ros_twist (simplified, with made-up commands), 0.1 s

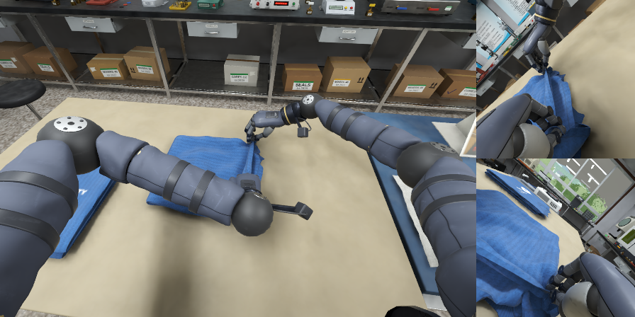R 649 -125 39, 9 33 -94, 25 91 34, 0, tips 14 51 120, 23 57 126, 4 50 123, -13 49 122, -28 51 109. L 417 -73 40, 15 5 -99, -98 14 -14, 0, tips 18 -53 118, 24 -56 125, 5 -54 124, -13 -51 122, -28 -53 109. Base. Head -7 49. Camera 128 -10 548, 66 -8 -75, -12 -99 0

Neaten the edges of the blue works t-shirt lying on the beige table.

right_twist: {linear: {x: 0.001, y: -0.006, z: -0.002}, angular: {x: 0.04, y: 0.01, z: 0.00}}
right_gripper: {position: 0.000}
right_thumb: {thumb_x: -0.020, thumb_y: -0.160, thumb_z: 0.085}
right_index: {index_x: 0.007, index_y: 0.104, index_z: 0.047}
right_middle: {middle_x: -0.004, middle_y: 0.075, middle_z: 0.023}
right_ring: {ring_x: 0.000, ring_y: 0.055, ring_z: 0.000}
right_little: {little_x: -0.005, little_y: 0.050, little_z: 0.005}
left_twist: {linear: {x: -0.005, y: -0.003, z: -0.001}, angular: {x: 0.00, y: 0.00, z: 0.00}}
left_gripper: {position: 0.000}
left_thumb: {thumb_x: -0.015, thumb_y: 0.145, thumb_z: 0.080}
left_index: {index_x: 0.010, index_y: -0.090, index_z: 0.040}
left_middle: {middle_x: -0.002, middle_y: -0.064, middle_z: 0.021}
left_ring: {ring_x: 0.000, ring_y: -0.041, ring_z: 0.000}
left_little: {little_x: 0.005, little_y: -0.035, little_z: 0.000}
cmd_vel: {linear: {x: 0.000, y: 0.000}, angular: {z: 0.00}}
head: {pan: 0.00, tilt: 0.00}
